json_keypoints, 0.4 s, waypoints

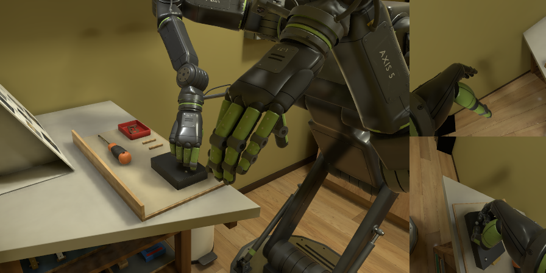R 418 -99 31, 0 -1 -100, 66 75 0, 4, tips 18 33 106, 19 61 107, 6 43 72, -10 40 64, -22 41 55. L 558 224 265, 0 0 -100, -100 0 0, 96, tips 15 12 123, 21 -106 124, 4 -106 125, -13 -107 122, -28 -104 102. Base. Camera 833 482 470, -55 -71 -44, -80 60 2
{"right": {"points": [417.6, -98.6, 151.3, 409.8, -108.3, 31.4, 425.6, -90.3, 31.3], "thumb": [17.7, 33.2, 106.2], "index": [19.1, 60.8, 107.3], "middle": [6.5, 43.4, 72.3], "ring": [-9.8, 39.9, 63.7], "little": [-22.1, 40.6, 55.3]}, "left": {"points": [558.0, 223.9, 385.2, 499.7, 224.1, 265.3, 615.7, 224.1, 265.1], "thumb": [15.0, 12.0, 123.1], "index": [21.1, -105.6, 124.2], "middle": [4.0, -106.2, 125.3], "ring": [-12.5, -106.9, 121.5], "little": [-28.1, -104.4, 102.2]}, "base": [0.0, 0.0, 0.000]}

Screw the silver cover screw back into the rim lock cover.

{"right": {"points": [419.2, -97.7, 153.0, 412.5, -106.9, 33.0, 426.8, -87.8, 33.0], "thumb": [17.7, 33.3, 106.2], "index": [18.8, 60.9, 107.5], "middle": [6.5, 43.3, 74.0], "ring": [-9.8, 40.0, 65.1], "little": [-21.3, 40.0, 58.7]}, "left": {"points": [558.5, 225.6, 384.5, 500.2, 225.7, 264.6, 616.2, 225.7, 264.3]}, "base": [0.0, 0.1, 0.000]}
